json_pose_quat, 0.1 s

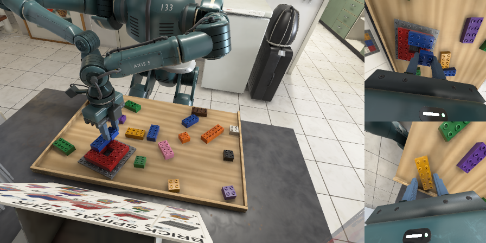R 315 -146 59, -1 0 -100, 68 74 0, 41. L 513 14 91, -1 1 -100, -98 18 1, 31. Base. Camera 872 296 549, -71 -13 -69, -25 96 8
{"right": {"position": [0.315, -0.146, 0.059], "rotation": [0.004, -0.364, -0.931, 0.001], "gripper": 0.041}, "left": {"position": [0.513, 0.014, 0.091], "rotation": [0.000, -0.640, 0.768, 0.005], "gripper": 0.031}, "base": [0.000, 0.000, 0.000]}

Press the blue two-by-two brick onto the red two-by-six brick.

{"left": {"position": [0.513, 0.013, 0.085], "rotation": [0.001, -0.640, 0.768, 0.003], "gripper": 0.018}}
